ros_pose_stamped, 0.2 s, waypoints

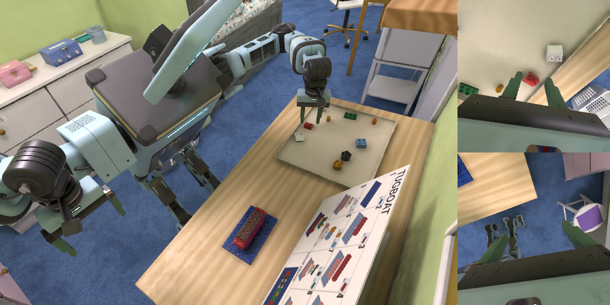R 301 -378 224, 0 0 -100, 0 -100 0, 110. L 407 390 63, 0 -2 -100, -87 -50 0, 47. Base. Camera 743 -357 718, -52 47 -71, 75 66 -11
right_pose: {position: {x: 0.3009, y: -0.3783, z: 0.2238}, orientation: {x: -1.000, y: 0.000, z: 0.000, w: 0.001}}
right_gripper: {position: 0.1100}
left_pose: {position: {x: 0.4071, y: 0.3898, z: 0.0629}, orientation: {x: 0.866, y: -0.501, z: 0.006, w: 0.005}}
left_gripper: {position: 0.0468}
base: {forward: 0.0000, left: 0.0000, turn_left: 0.000}

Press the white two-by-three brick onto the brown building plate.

right_pose: {position: {x: 0.3011, y: -0.3786, z: 0.2239}, orientation: {x: -1.000, y: 0.000, z: 0.000, w: 0.000}}
left_pose: {position: {x: 0.3975, y: 0.4486, z: 0.0589}, orientation: {x: 0.879, y: -0.478, z: 0.002, w: 0.003}}
base: {forward: -0.0002, left: 0.0001, turn_left: 0.000}
